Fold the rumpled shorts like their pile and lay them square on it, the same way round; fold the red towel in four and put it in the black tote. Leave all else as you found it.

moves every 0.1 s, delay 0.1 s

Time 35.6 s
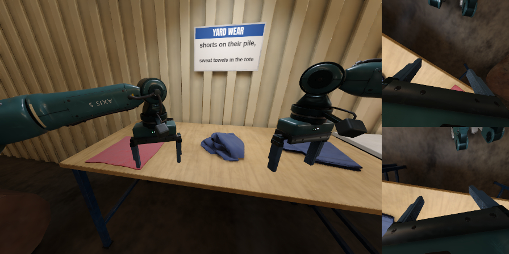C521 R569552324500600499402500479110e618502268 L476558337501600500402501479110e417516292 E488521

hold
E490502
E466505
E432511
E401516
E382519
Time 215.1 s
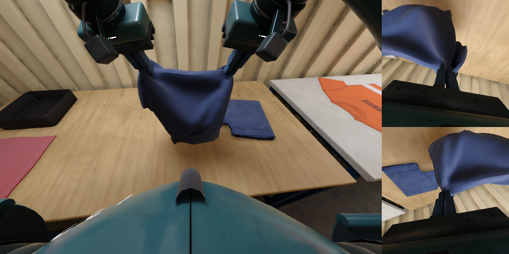C548 R525535336483588544401485492004e601522303 L474535336518588544402516508005e394497287 E500548

B503462494
B504462494
B504463495
B503465495
B503467495
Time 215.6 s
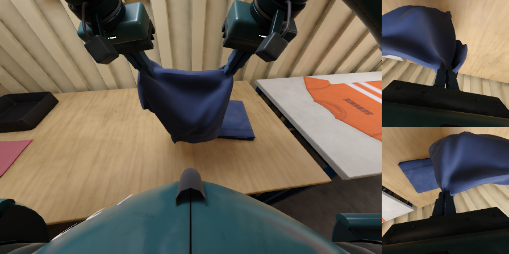C548 R525535336483588544401485492004e603522303 L474535336517588544402516508005e396497287 E500548

R500499499 B503468495
B503469495
B503471495
B502472496
B502474496
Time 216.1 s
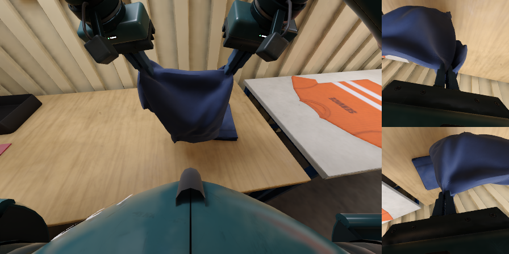C548 R525535336483588544401485492004e601522303 L474535336517588544402516508005e394497287 E500548

B502476496
B502478497
B502480497
B502482497
B502484497
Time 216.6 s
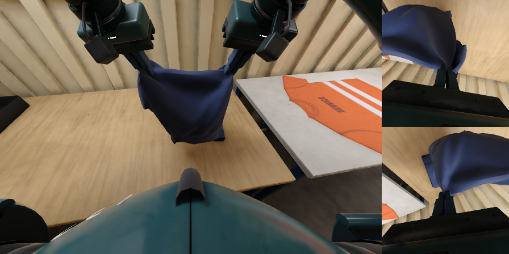C548 R525535336483588544401485492004e602522303 L474535336518588544402516508005e394497287 E500548

B501486498
B501489499
B501491499
B501494499
B500496499
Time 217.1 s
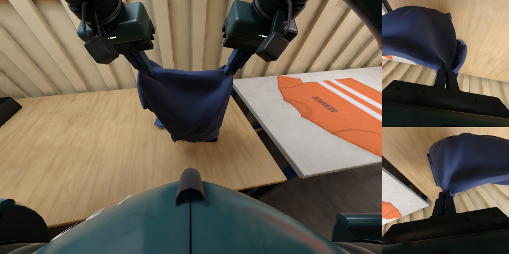C548 R525535336483588544401485492004e602522303 L474535336518588544402516508005e394497287 E500548

hold
hold
hold
hold
hold
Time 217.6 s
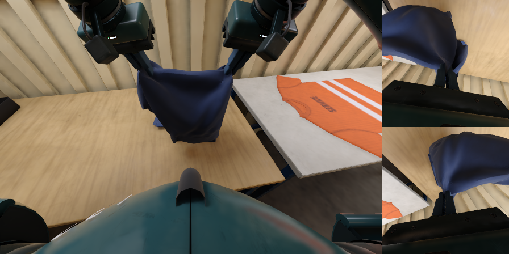C548 R525535336483588544401485492004e602522303 L474535336518588544402516508005e394497287 E500548

hold
hold
R500500500
hold
hold
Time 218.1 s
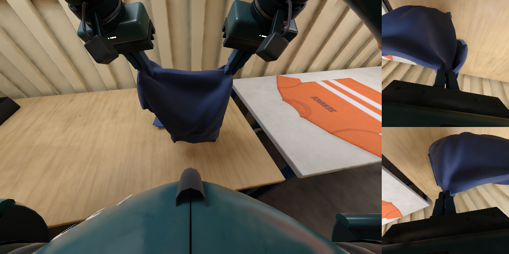C548 R525535336483588544401485492004e602522303 L474535336518588544402516508005e394497287 E500548

hold
hold
hold
hold
hold
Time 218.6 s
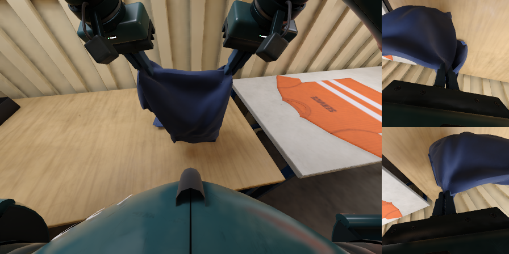C548 R525535336483588544401485492004e602522303 L474535336518588544402516508005e394497287 E500548

hold
hold
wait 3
R496504494499501500500 L496505496499501500500
R492509488498502500500 L491510491498502500500
R489512486497502500500 L489511489498502500500
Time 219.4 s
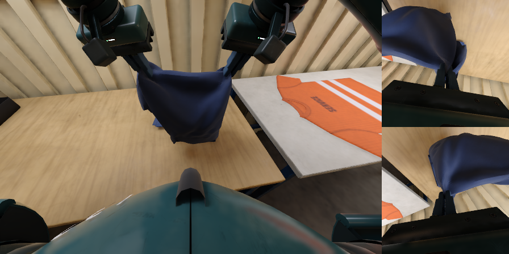C548 R524537334483589543401485493004e601522304 L473537334518589543402516509005e393498287 E500548

R490512487497502500500 L490511490498502500500
R494516493497501500500 L494516495497501501500
R498521499 L498521500497501501500
R501523503498500500500 L500523503498500500500
R501522503498500500500 L500522504498500500500
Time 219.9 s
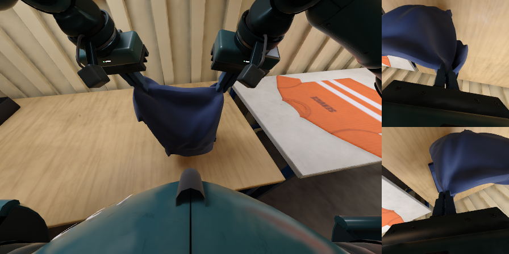C548 R520546330484590540401484496004e599525306 L469546332518590538402516510005e389503285 E500548

R500520507498500500500 L500520508498500500500
R501518513 L501518513e503505507
R502518517499500500500 L501517515499500500500e504504507
R501517516499500500500 L501516515e504506508
R501517516499500500500 L500517516499501500500e505507509
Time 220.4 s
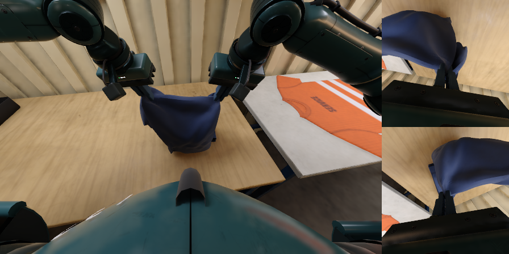C548 R521556336484592537401484497004e600531306 L469556338518592536402516509005e390506289 E500548

R501517515499500500500 L500517516
R501517516499500500500 L500517516499500500500
R501517516 L501516515
R501516517499500500500 L501516516
R501515518 L501515517
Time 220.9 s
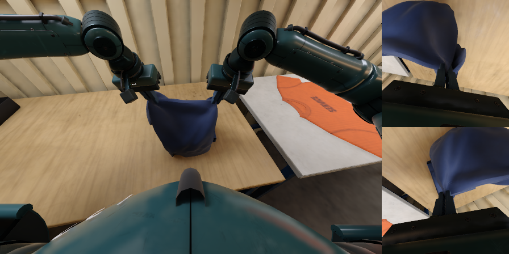C548 R521566345484592535401484497004e600537306 L470566347518592534402516509005e393510294 E500548

R501514518 L500514518
R501515518 L500514518
R501515518 L501515519
R501514518 L501515519
R501514518501501500500 L501514518e508505508
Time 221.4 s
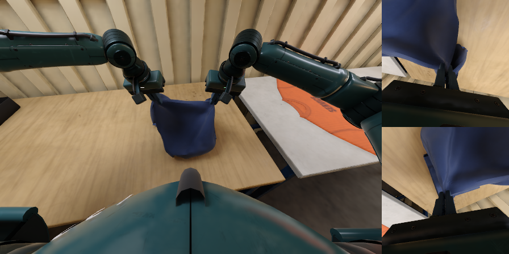C548 R521574355484593534401484497004e599541307 L470574357518592534402516509005e396515299 E500548

R501515518e496503502 L501514517e508505508
R501515518 L501515518e508507508
R501514519 L500515519e508508508
R501514520501500500500 L501514519e508509508
R501513521502500500500 L501512520501500500500e509508508
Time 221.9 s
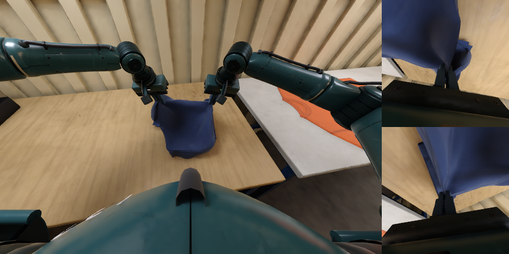C548 R522582365484592535401484497004e596544308 L470582367518592534402516509005e401519304 E500548

R501512520502500500500 L501512520502501500500e509509508
R502512520502500500500 L500512521503500500500e508509507
R502512521503500500500 L501512520e509509507
R501513521503500500500 L501512520502500500500e510508507
R501513521 L501513521502501500500e511508507
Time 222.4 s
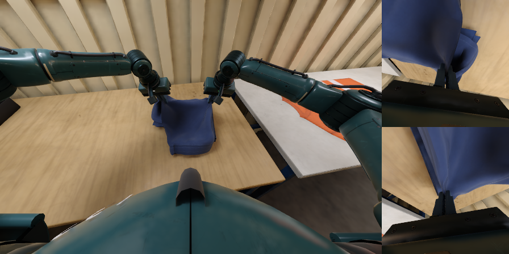C548 R522589377484591538401484496004e591547310 L471589379518591537402516509005e407524309 E500548

R501512521502500500500 L500513521503501500500
R501512520503500500500 L501512520
R501511519 L501511519502500500500
R501507512 L501507512
hold
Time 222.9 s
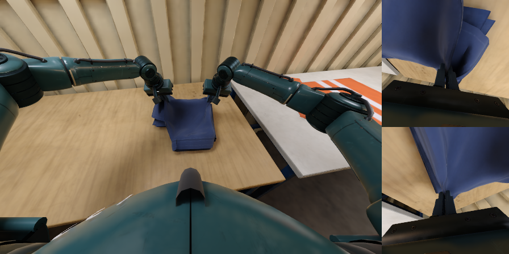C548 R522595387484590540401484496004e586550312 L471595388518590539402515510005e413529312 E500548

R500499500501500499500
hold
hold
hold
hold
R501504505499500501500 L500504506
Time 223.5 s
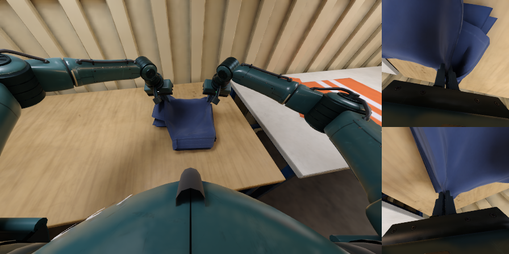C548 R522595387484590541401485496004e586550312 L471595389518590540402515510005e413529312 E500548

R501508511 L501508512499500500500
R501510514498501500500 L502511514497500500500
R502510514498501500500 L502510513
R502510514498500500500 L501509513498500500500
R502509513498500500500 L501509513498500500500
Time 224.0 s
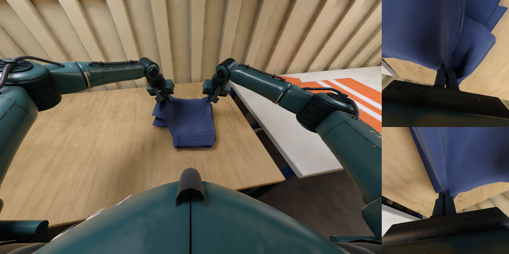C548 R523599392484591538401484497004e581551313 L472599394518591537402516510005e418533315 E500548

R501508512 L501508512
R501506510 L501506510
R501505510501500499500 L501505509501500500500
R502504510 L501505509
R501505510501500500500 L500505510501500500500
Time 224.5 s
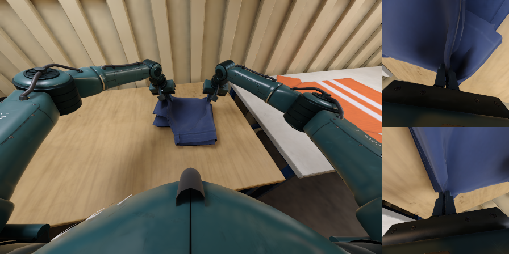C548 R523603399484592537401484497004e573552315 L472603401518592536402516509005e427539317 E500548

R501505510502500500500 L501505510
R501505510 L501505510501500500500
R501504510 L501504510
L500503506501500500500
hold
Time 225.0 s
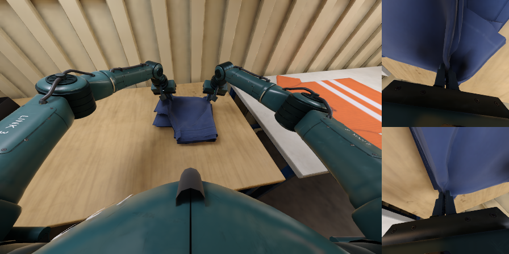C548 R524606404484591538401484496004e569553316 L472605405519591537402516509005e432542318 E500548

R501500501
hold
hold
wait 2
L499500501
hold
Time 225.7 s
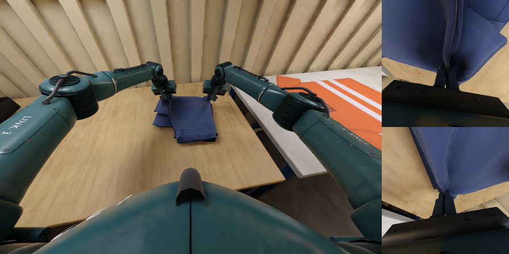C548 R524606404484591538401484496004e568552316 L472606406518591537402516509005e433542318 E500548

L500501501
hold
hold
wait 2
R502501500500500500508 L498501500500500500510
R505501500500500500520 L495501500500500500519
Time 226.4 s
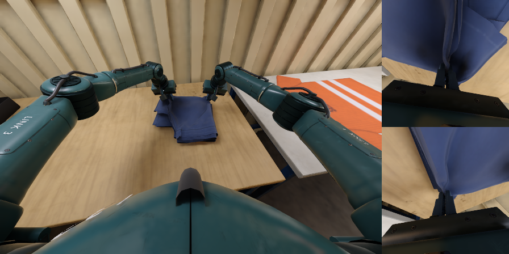C548 R524606404484591538401484496004e568552316 L472606406518591537402516509005e433543318 E500548

R507502500 L493501501
R507501500500500500511 L493501501500500500511
R508500499 L492501500
R508499499 L491500500
R509500500 L491499500
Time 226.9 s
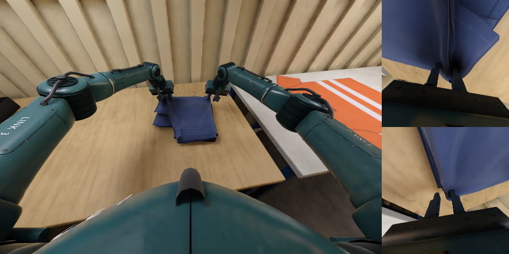C548 R527606404484591538401484496026e571553316 L469606406518591537402516509027e431543317 E500548

R509500500 L491499500
R509499499 L491499501
R509497499500500500504e509496499 L491497500500501500504e495495499
R508490497 L491490497
R507480494 L491480494
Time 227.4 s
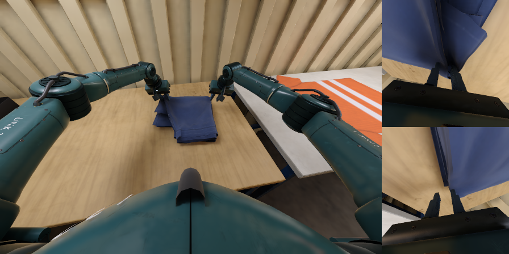C548 R532606404484591538401484496030e575553315 L464606406519591537402516510028e427542317 E500548

R507475492 L492476493
R507475491499500500505 L492475492500500500505
R507474486498500500500 L492474487498500500500
R507472481496500500505 L491472481496500501505
R507471478496500500500 L491471479496500501500e481478491
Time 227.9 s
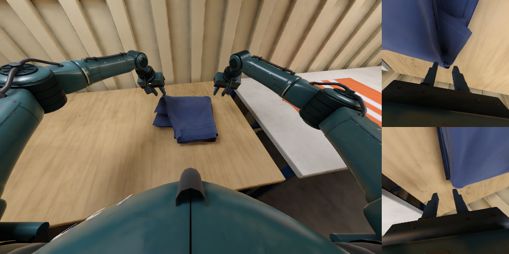C548 R537592398484592537401484497040e586547313 L459592400519592535402516510040e415532313 E500548

R507471478496500501505 L490471479496500500505
R507472478495500501500 L490471479495500500500
R508471479495500500505 L491472479495500500505
R507471478495500500500e513485494 L491471479496500500500
R507473480496500500500e512485494 L491473480496500500500e490490494
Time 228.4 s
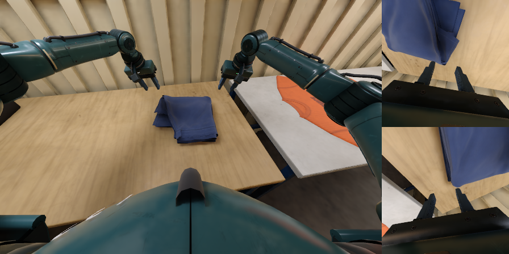C548 R540578387484594530401483498050e593542310 L455578390518594529402516509051e408524309 E500548

R504484487497500500500 L494483487497500500500e494489494
Le499493498
hold
R500501500
R499502501500500500495 L502502501
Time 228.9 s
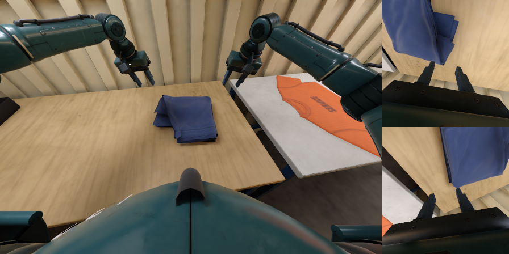C548 R542570381484595526401484499050e596537308 L452571384518595525402517508051e404520306 E500548

R493514507501500501500 L508514507500500501500
R487528514 L515527514501499501500
R484535518501499501500 L518535517501499502500
R483535518 L519535516
R483534517502500501500 L519534516502500501500
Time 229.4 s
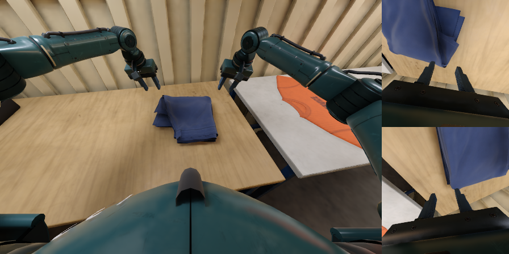C548 R538580386482595527402482498045e591542311 L457580389516595526401515507051e411524310 E500548

R483534517502500501500 L519534516502500502500
R484535517502500501500 L518534516502499502500
R485532516502500501500 L518531515
R491520510 L510519509501500501500
L504506503
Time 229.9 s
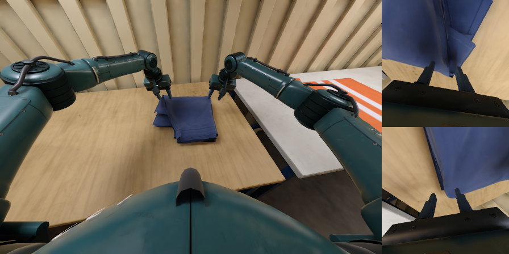C548 R528599395480594529402480497045e579550314 L467598398514595528401512507051e425535317 E500548

R500499500
hold
R500501501 L499501500
R500505500 L499505500
R499508500 L500508500
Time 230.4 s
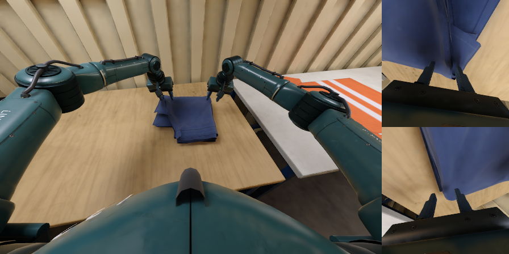C548 R528600396480593530402480497045e577551315 L468600399513595529401511507051e427537317 E500548

R499510500 L501510500
R498511500 L500510500e502502501
R498511500e498502500 L500511500
R499511500 L500510500
R500509500 L500510500
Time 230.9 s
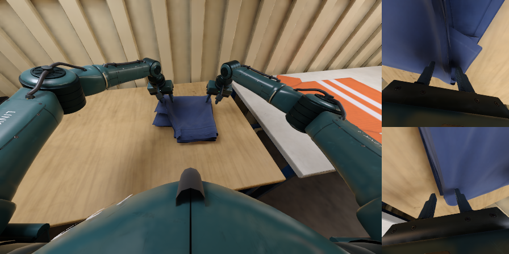C548 R527605396480593530402480497045e576553315 L468605399513595529401511507051e428538317 E500548

R500511500 L500510500
R499506500 L501506500
hold
R500501500
hold
